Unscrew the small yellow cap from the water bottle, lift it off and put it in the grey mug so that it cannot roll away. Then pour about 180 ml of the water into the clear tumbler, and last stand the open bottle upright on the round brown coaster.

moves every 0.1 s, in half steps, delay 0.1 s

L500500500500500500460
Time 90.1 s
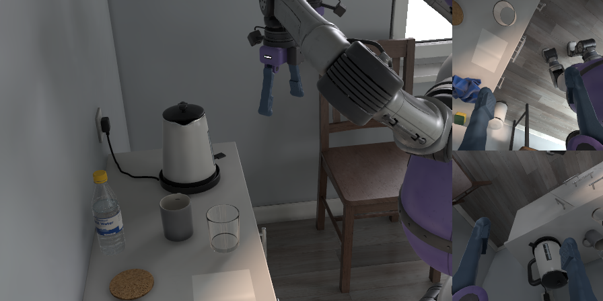C528 R546621606500600500437500422100e620579636 L522617518500600500563500577100e543577443

L494502500500500500460
L480504502501498503460
L459510503502496507500
L440516503503494510475
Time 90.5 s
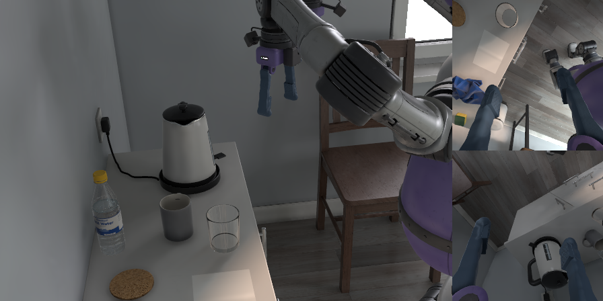C528 R546621606500600500437500422100e620579636 L519617518498600500563501578068e543578443

L421522502504490512500
L404526503506488515500
L398528503505490516500
L398528501505490516500
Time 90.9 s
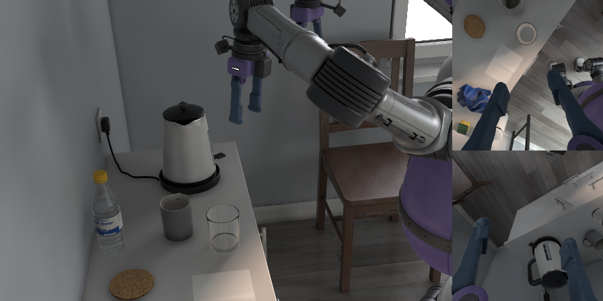C528 R546621606500600500437500422100e620579636 L500622519489599503556503582056e540579445

L396526500507488517500
L396526500507488515500
L398528503507488515500
L397530505507488517500
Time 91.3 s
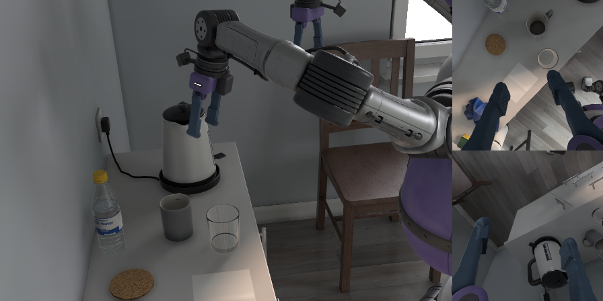C528 R546621606500600500437500422100e620579636 L477628519478597506549505587056e535581449

L396530507509488518500
L399530510509488516500
L400530514509488516500
L401532519509488518500
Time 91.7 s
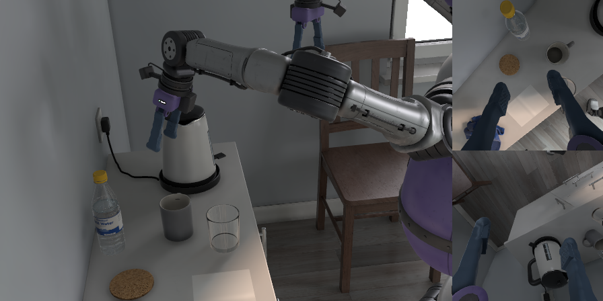C528 R546621606500600500437500422100e620579636 L455635520467594509540505592056e529583456

L403536524509488516500
L407540529511486517500
L417540533511488517500
L430538531510490514500
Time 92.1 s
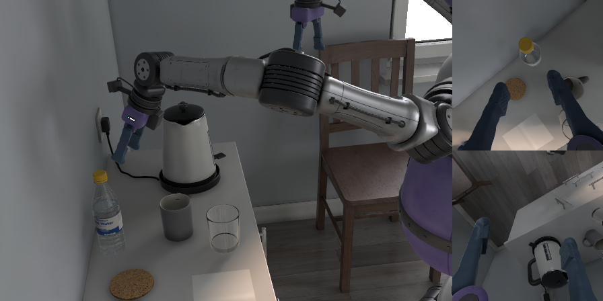C528 R546621606500600500437500422100e620579636 L434644525456589511530503595056e522586468

L449532525507492511500
L468522521506496508500
L483512513
L494504504501498503500
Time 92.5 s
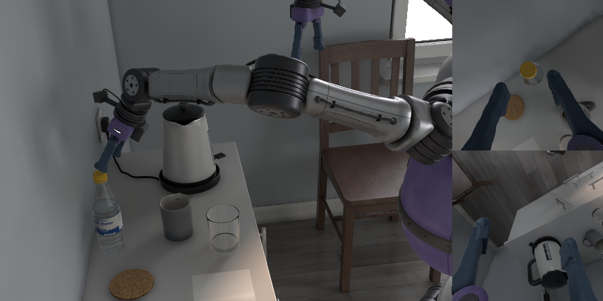C528 R546621606500600500437500422100e620579636 L424650530449585513525500597056e517590477

hold
L500500500
hold
L500504500
L497506501
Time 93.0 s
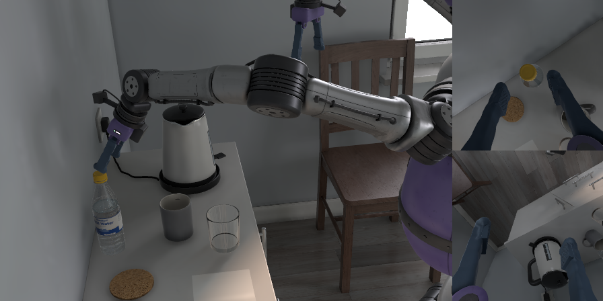C528 R546621606500600500437500422100e620579636 L424650530448585513525500597056e517591477

L493512502
L490518505
L487524506
L485528506
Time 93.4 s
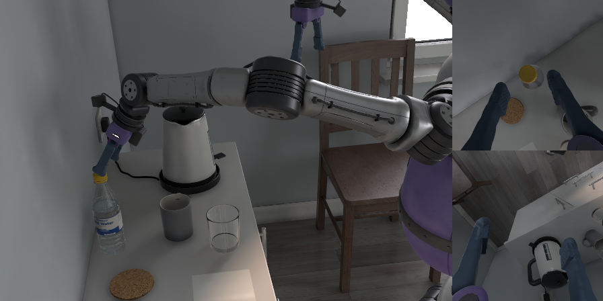C528 R546621606500600500437500422100e620579636 L422653530449585513525500597056e516592479

L485526506
L487524506
L490518503
L491512501
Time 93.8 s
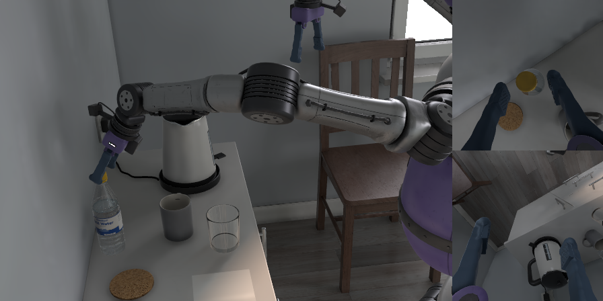C528 R546621606500600500437500422100e620579636 L419659532449585513525500597056e514596482

hold
hold
L500500500500500500460
L500500500500500500460
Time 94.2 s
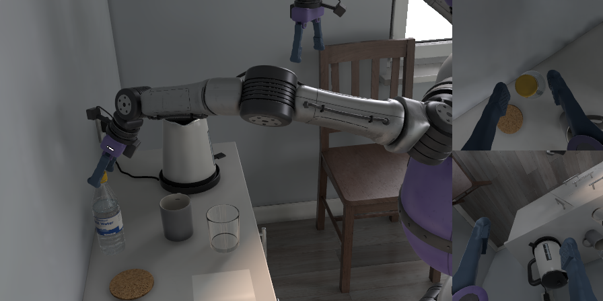C528 R546621606500600500437500422100e620579636 L418660532449585513525500597056e513597484

L500500500500500500460
L500500500500500500460
L500500500500500500490
L500500500500500500490
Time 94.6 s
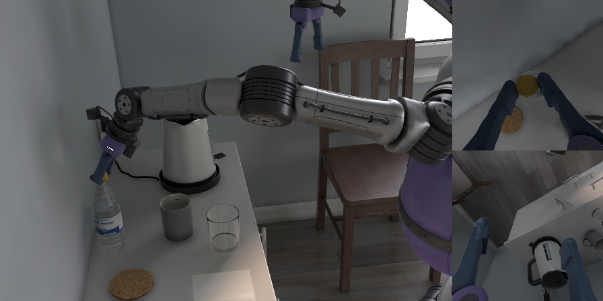C528 R546621606500600500437500422100e620579636 L418660532449585513525500597030e513597484

L500500500500500500490
hold
hold
hold
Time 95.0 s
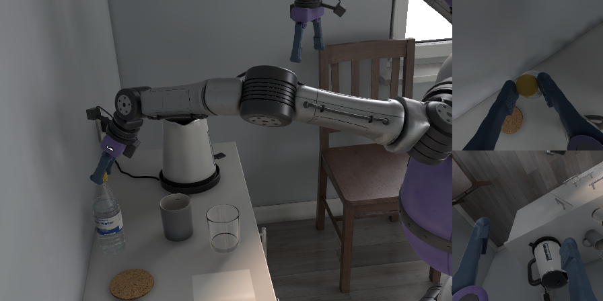C528 R546621606500600500437500422100e620579636 L418660532449585513525500597030e513597484

hold
L500496500
L502490501
L504478501500502500500
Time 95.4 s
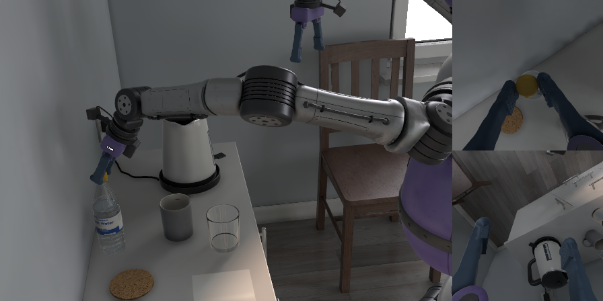C528 R546621606500600500437500422100e620579636 L418660532449585513525500597030e513597483

L509464505500504500500
L514452509502506501500
R501500498 L521442513502508501500
R496508492495506502500 L530432519500510500500
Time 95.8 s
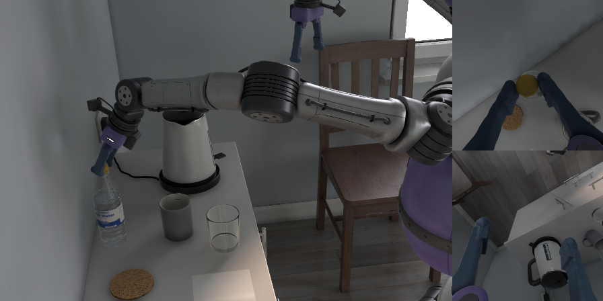C528 R546621606500600500437500422100e620579636 L420654533449585514527500596030e514594482

R492516487488512504500 L536426525500514500500
R482528479480522508500 L543426534500516500500e516472484
R471540467471530509500 L551428537500518500500
R462548457463538510500 L557434539500518500500
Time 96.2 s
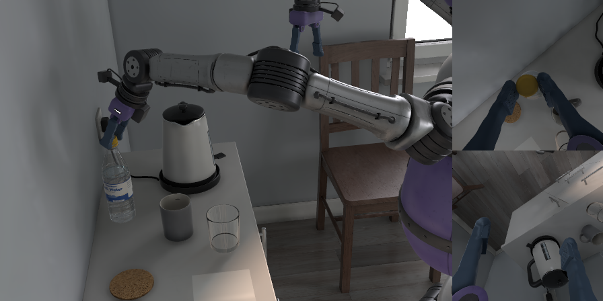C528 R544624603496600491430491429100e619581638 L427639538451585519537500593030e518588479

R454552455456542510500 L562440540500518500500
R453554452451542508500 L570448541500518500500
R453556452449542506500 L576460537500518500500
R457556451448540503500e496568530 L581472530501518498500
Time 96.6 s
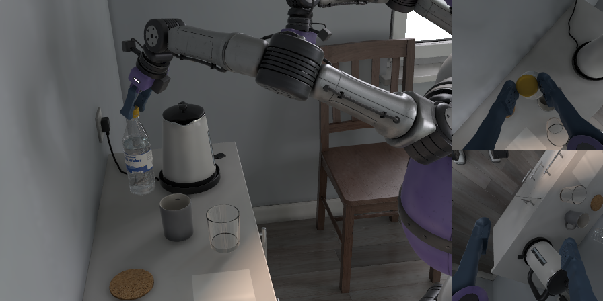C528 R534636593483592464414468460100e617592644 L441626547454585526549500587030e522581475

R461558453445536500500e498574529 L586482526501518498500
R469560454444534498500 L591494519500518500500
R476562454442532495500 L593504511500518500500
R478562452441528492500 L592516502501518498500e513510451
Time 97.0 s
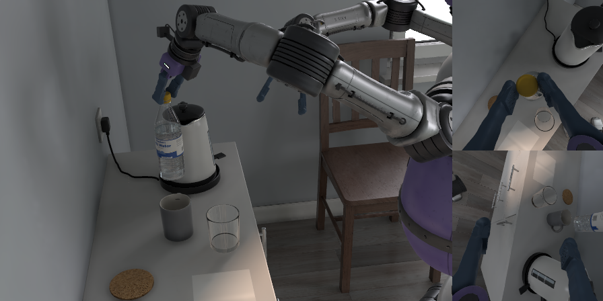C528 R526649582470571437408461501100e616608650 L460622553457585532561501580030e527577469

R480562453439524492500 L590522495501518498500
R483562452440522490500 L590528491501518498500
R487560453440518490500 L589532488500518500500
R485558451446512490500 L588536484498520499500
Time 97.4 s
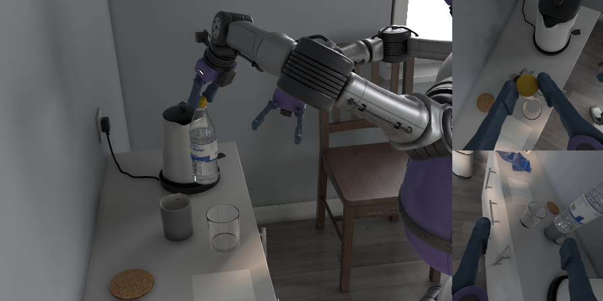C528 R521662572460541418409477533100e616634651 L480627553462585538571500571030e530579458

R482558447455508491500 L587536481499520497500
R480550442466506495500 L579534479501516498500
R478540440480504497500 L572530481500514500500
R475522438490502499500 L560522485500512500500
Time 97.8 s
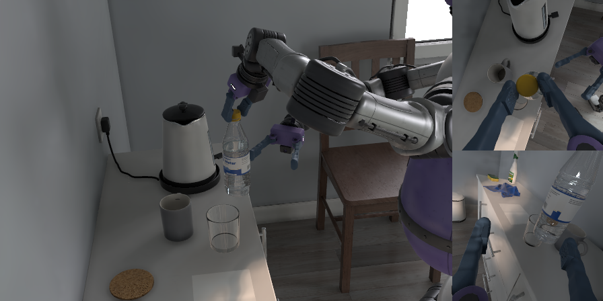C528 R518675560456513411410497545100e616660640 L499636549468585543580500560030e533585447

R472510440 L546518488499510497500
R472504446 L532512492501508498500
R477502456 L521506495500506500500
R485500469 L510500497
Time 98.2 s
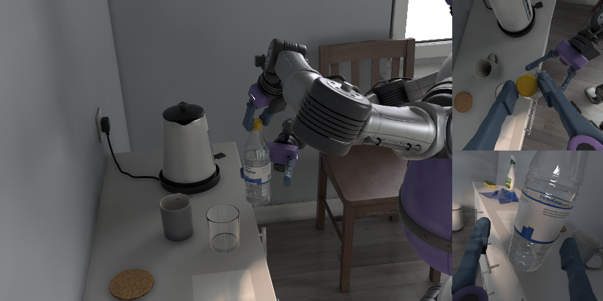C528 R512678547455509411411500545100e610664627 L509640547472585545584500554030e534590442

R489500482
R494500492
hold
hold
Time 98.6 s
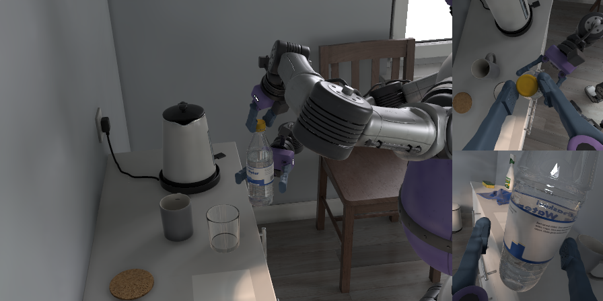C528 R509678542455510411411500545100e607663623 L511641546472585545585500553030e534591442

L502498501
R500500500500500500460
R500500500500500500460
R500498500500500500460
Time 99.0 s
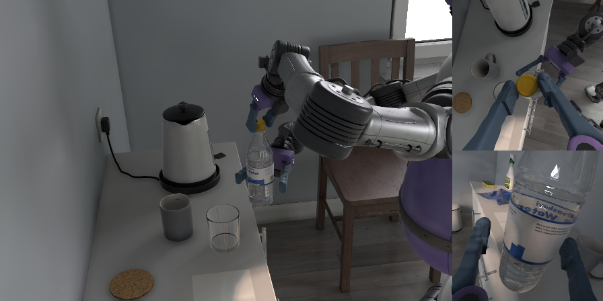C528 R509678542455510411411500545100e607663623 L511641546472585545585500553030e534591442

hold
R502500501500500500469
hold
hold
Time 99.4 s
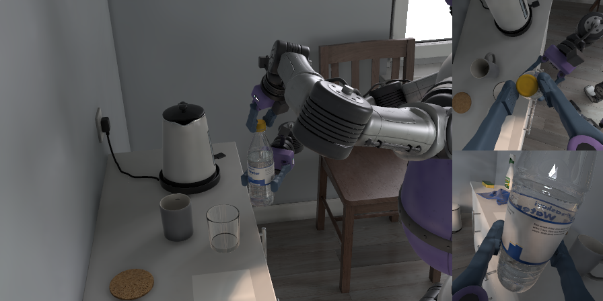C528 R509678542455510411411500545062e607663623 L511641546473585545585500553030e534591442

hold
hold
L498498499494500498500
L499498497486500493500
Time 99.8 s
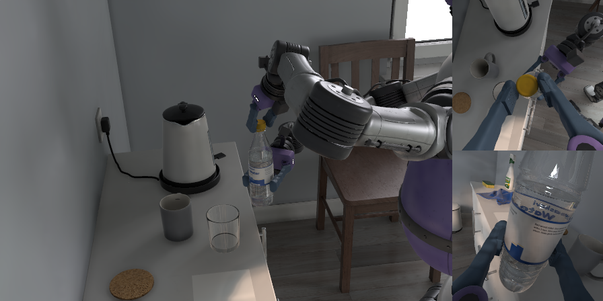C528 R509678542455510411411500545055e607663623 L511641546473585545585499552030e534591442

L501498498477500488500
L501498498470500483500
L501500498466500482500
L501500498466500482500
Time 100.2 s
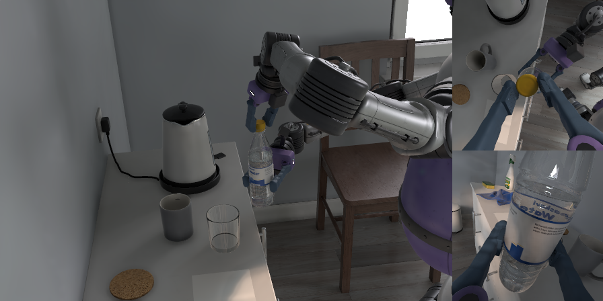C528 R509678542455510411411501545055e607663623 L511641546481593532585499553030e533582450

L503498499468500483500
L503498499469500481500
R500498500 L501500498474500485500e486490552
L501500498482498490500
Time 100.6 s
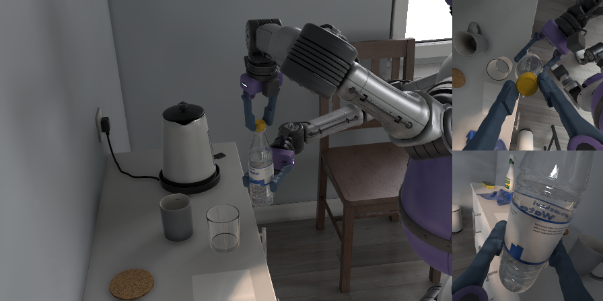C528 R509678542455510411411501545055e607663623 L511641546495599509585500553030e531574464

L501500498491486495500e486508516
L502498501497472497500
L500500500499450497500
L500500500501430498500
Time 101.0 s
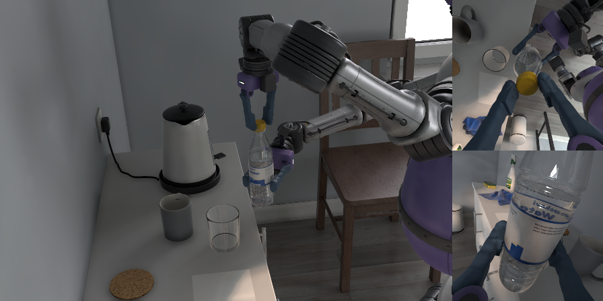C528 R509678542456510411410501544055e607663622 L511640546499600500580500560030e529575468

L500498500500412500500e507492504
L500498500500400500500e503496503
L500500500501394498500e500500500
L500500500501394498500e502498501
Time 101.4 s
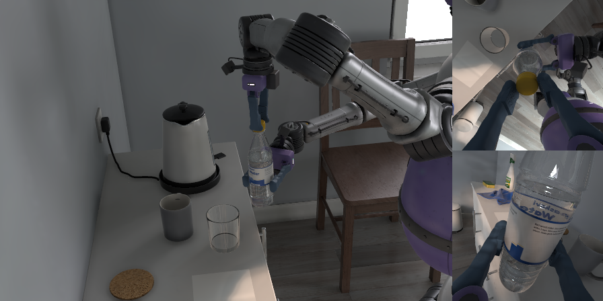C528 R509678542455510411411501545055e607663623 L511640546499600500529501596030e530572469

L500500500501396498500e499504497
L500498500502396501500e503498499
L500498500502394501500e501500498
L502498501502394501500e499502497
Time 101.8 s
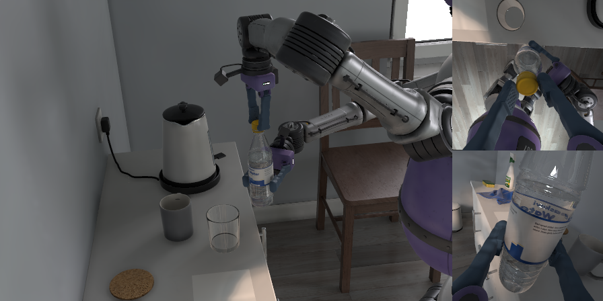C528 R509678542455511411411500545055e607663623 L511640546500600499451500587030e531572470

L500500500500394500500e499502497
L500500500502394501500e499504497
L500500500501396503500e501502496
L500498500499396502500e499504497
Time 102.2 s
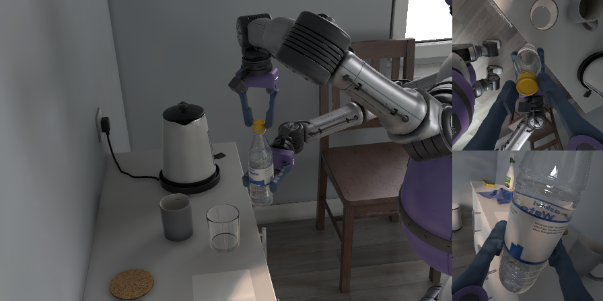C528 R509678542455510411411499545055e607663623 L511640546501600500403501525030e530572470

L500498500499394502500
L500500500501394503500e503498499
L502500501499394502500e499502497
L501500498499394502500e498502499
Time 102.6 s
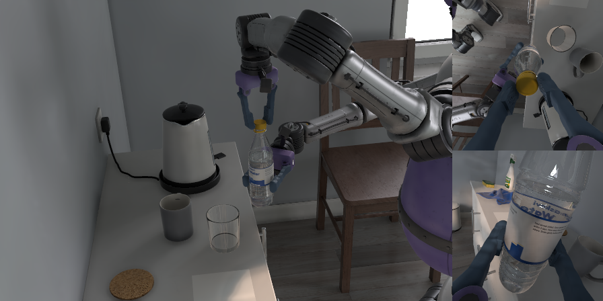C528 R509678542455509411411499545055e607664623 L511640546501600500415501448030e531572470

L500500500499394502500e499502497
L501500498499396502500e502498501
L501500498497394501500e501496503
L502498501497394501500e503494503
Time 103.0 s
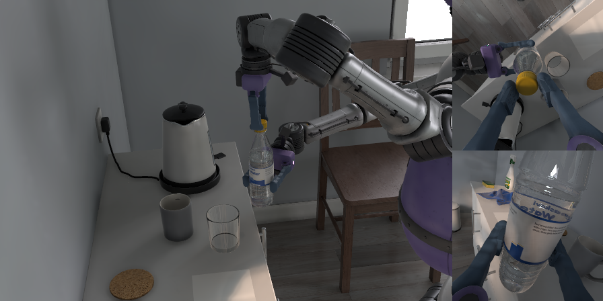C528 R509678542455509411411499545055e607664623 L511640546501600501479501402030e531572469

L502500501497394501500e499500502
L502498501497396501500e501498503
L501498498498396499500e501498503
L501496498498398499500
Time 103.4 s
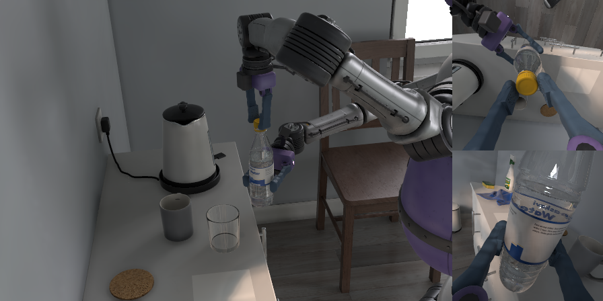C528 R509678542455509411411500545055e607664623 L511640546500600500556500417030e531572469

L500496500500414500500e513482506
L501496503500436500500
L500496500500464500500
L500494500
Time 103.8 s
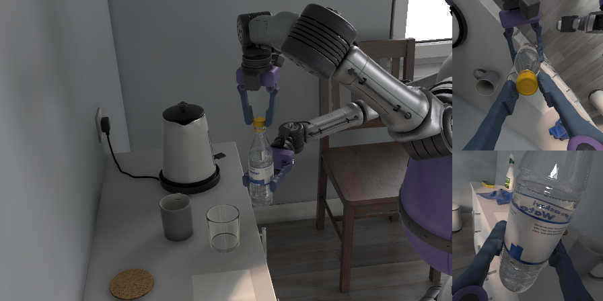C528 R509678542455510411411500545055e607663623 L511639546500600500594500467030e533569470

L500494500
hold
hold
hold
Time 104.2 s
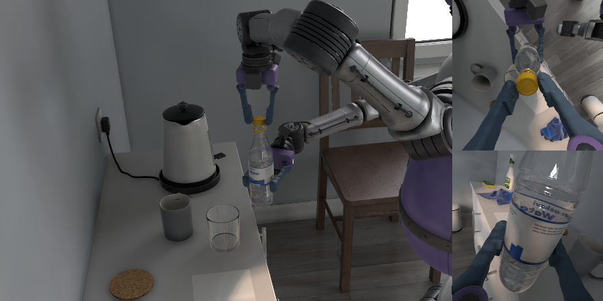C528 R509678542455510411411500545055e607663623 L511638546500600500596500472030e534568471

hold
hold
hold
hold
L502494501
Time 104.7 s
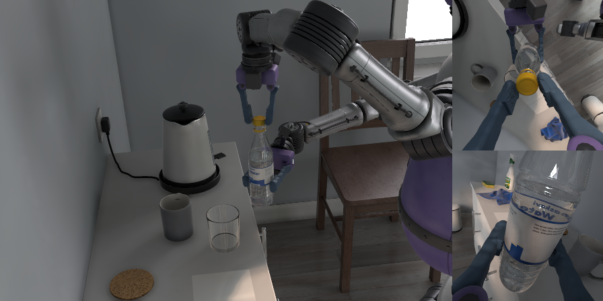C528 R509678542455510411411500545055e607663623 L511638546500600500596500472030e534568471

L500486500
L498474499503500499500
L492468499505498498500
L478468501513494492500
